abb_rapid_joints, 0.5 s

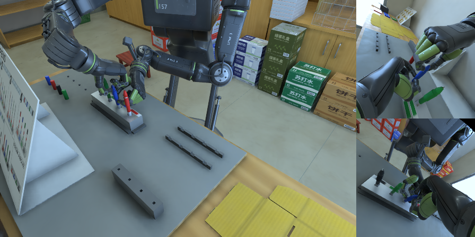R joints 80 18 -78 62 116 -106 -106, 465 -78 941, -4 3 -100, -91 42 5, 4, tips 18 31 107, 18 57 109, 7 44 74, -10 40 66, -22 39 60. L joints 25 -1 -70 100 -47 -90 146, 469 -84 898, 78 -48 -39, -52 -85 0, 1, tips 18 -35 106, 19 -56 108, 7 -45 62, -11 -43 56, -22 -41 51. Torso joints 414. Base. Camera 981 315 1361, -71 -26 -66, -32 95 -3
T_ROB_R: MoveAbsJ [79.7,18.0,-78.2,62.2,115.6,-106.0,-106.2], vmax, fine, tool0;
T_ROB_R: g_MoveTo 4.1;
T_ROB_R: Set_thumb [17.7,31.1,106.7];
T_ROB_R: Set_index [18.4,56.5,108.6];
T_ROB_R: Set_middle [6.7,44.0,73.8];
T_ROB_R: Set_ring [-9.6,40.2,65.9];
T_ROB_R: Set_little [-21.6,38.8,59.6];
T_ROB_L: MoveAbsJ [24.6,-0.5,-69.7,100.4,-46.8,-89.8,146.4], vmax, fine, tool0;
T_ROB_L: g_MoveTo 0.7;
T_ROB_L: Set_thumb [17.6,-34.9,106.0];
T_ROB_L: Set_index [18.6,-56.2,108.4];
T_ROB_L: Set_middle [6.7,-45.0,62.2];
T_ROB_L: Set_ring [-10.5,-42.8,56.2];
T_ROB_L: Set_little [-21.9,-41.4,51.0];
Set_torso [414.3];
Set_base [0.0,0.0,0.0];

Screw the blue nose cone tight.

T_ROB_R: MoveAbsJ [78.8,23.3,-77.6,68.4,116.8,-97.1,-92.9], vmax, fine, tool0;
T_ROB_R: g_MoveTo 0.0;
T_ROB_R: Set_thumb [18.6,41.0,102.5];
T_ROB_R: Set_index [20.7,47.1,103.1];
T_ROB_R: Set_middle [6.7,44.0,70.8];
T_ROB_R: Set_ring [-9.6,40.2,62.8];
T_ROB_R: Set_little [-20.6,38.8,56.6];
T_ROB_L: MoveAbsJ [24.6,-0.6,-69.7,100.2,-46.8,-89.7,146.4], vmax, fine, tool0;
T_ROB_L: g_MoveTo 0.4;
T_ROB_L: Set_thumb [19.0,-46.5,100.0];
T_ROB_L: Set_index [21.6,-44.1,100.7];
T_ROB_L: Set_ring [-10.8,-43.1,56.1];
T_ROB_L: Set_little [-21.3,-40.9,51.7];
Set_base [-0.1,0.0,0.0];
